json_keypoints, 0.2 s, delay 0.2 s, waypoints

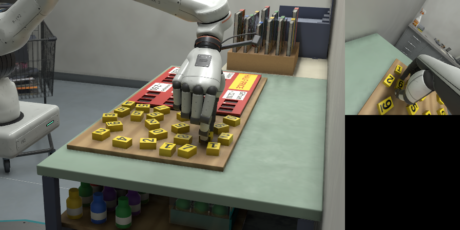R 744 -150 899, 0 -3 -100, 0 -100 3, 19, tips 22 38 177, 22 93 178, 9 62 101, -14 57 90, -30 56 81. Base. Camera 949 -1244 1319, -24 91 -33, 96 26 2
{"arm": {"points": [743.2, -146.1, 1019.0, 743.6, -130.8, 898.4, 743.8, -169.4, 899.7], "thumb": [21.6, 37.6, 176.6], "index": [22.0, 92.9, 177.8], "middle": [9.2, 62.2, 100.9], "ring": [-13.9, 57.0, 90.1], "little": [-29.8, 56.2, 80.8]}, "base": [0.0, 0.0, 0.000]}

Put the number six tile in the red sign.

{"arm": {"points": [743.3, -137.8, 1048.9, 743.8, -129.9, 928.6, 743.9, -153.8, 929.4], "thumb": [22.3, 44.5, 175.5], "index": [22.5, 87.3, 176.9], "middle": [9.3, 62.4, 93.6], "ring": [-13.8, 58.0, 83.5], "little": [-29.9, 57.9, 75.4]}, "base": [-0.3, 0.5, 0.000]}
